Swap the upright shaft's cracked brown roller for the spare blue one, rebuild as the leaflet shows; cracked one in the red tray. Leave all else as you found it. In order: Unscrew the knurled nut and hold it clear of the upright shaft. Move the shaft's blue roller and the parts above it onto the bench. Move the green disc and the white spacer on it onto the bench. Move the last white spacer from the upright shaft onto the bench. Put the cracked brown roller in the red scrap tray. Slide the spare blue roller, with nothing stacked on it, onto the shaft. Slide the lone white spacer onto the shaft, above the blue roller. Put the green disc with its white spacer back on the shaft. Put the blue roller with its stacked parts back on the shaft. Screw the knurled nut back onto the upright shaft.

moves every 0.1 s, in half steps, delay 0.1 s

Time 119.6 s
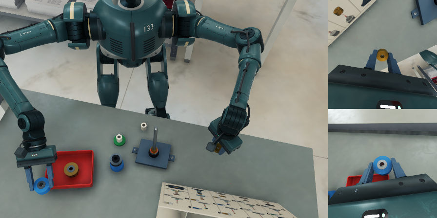C557 R423742322515565425402500480048e367693420 L564736357500600500445500583029e585677428

R585462550e518474488
R585464548e522474485
R587464548e528470481
R587462550498500500500e534468479
R585462550e541468477
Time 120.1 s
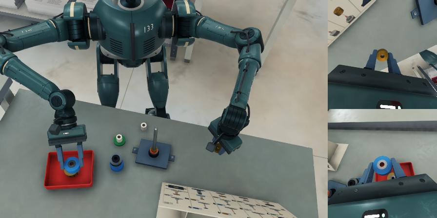C557 R446731336515565425402500480048e373685417 L564736357500600500445500583029e585678428

R585462548500500498500e545464477
R585464550e551462477
R587462550e559462477
R587464550e564462479
R585464550e568460484
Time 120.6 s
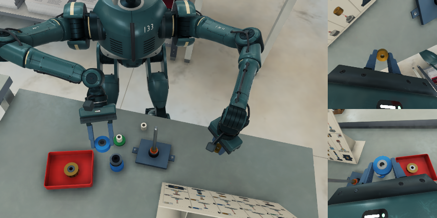C557 R469721350515564425402500480048e387676410 L564736357500600500445500583029e585678428

R585462550e570460486
R585462550e574462490
R585464552e578464496
R585464550500498500500e578466500
R583464548e578470504
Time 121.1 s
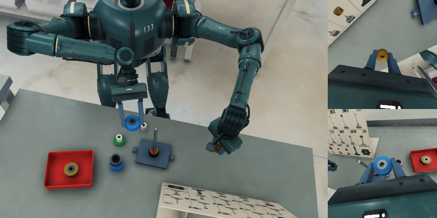C557 R493711365515564425402500480048e407665408 L564736357500600500445500583029e585678428

R567470542e566476508
R547480529
R526488515
R510494506
hold
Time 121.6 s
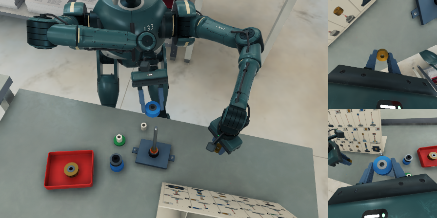C557 R506705373515564425402499480048e423659409 L564736357500600500445500583029e585678428

hold
hold
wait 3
R502500484
R505500468
R509500448
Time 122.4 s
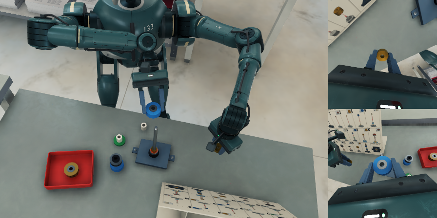C557 R507705371515564425402500480048e423659409 L564736357500600500445500583029e585678428

R513500438
R509504450
R505506472
R502506490
hold
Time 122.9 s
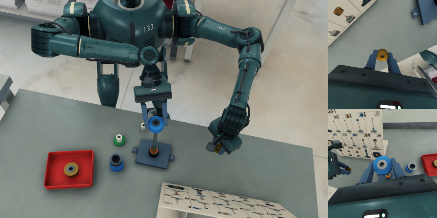C557 R509706359515564425402500480048e425664406 L564736357500600500445500583029e585678428

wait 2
R500500500
R500504500
R500508502
R500510502
R500508500
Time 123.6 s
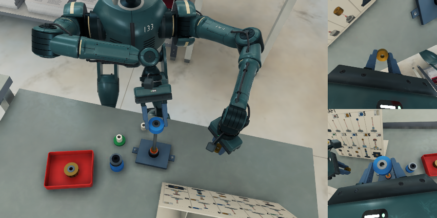C557 R509707359515564425402500480048e426664406 L564736357500600500445500583029e585678428

hold
hold
hold
R500512502
R500526500
